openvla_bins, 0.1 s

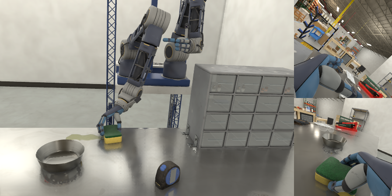R -145 137 877, 5 96 -29, -91 -7 -41, 50, tips 14 7 105, 18 69 105, 3 69 105, -11 66 103. L 95 -222 865, -90 0 -43, -41 -32 85, 81, tips 13 10 103, 18 -89 104, 3 -89 105, -11 -90 102. Camera 437, 7 -95 -31

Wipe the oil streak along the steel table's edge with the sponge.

124 128 128 128 128 128 110 128 128 128 128 128 128 128 128 128 128 128 128 128 128 128 128 128 128 255 128 128 128 128 128 128 128 128 128 128 128 128
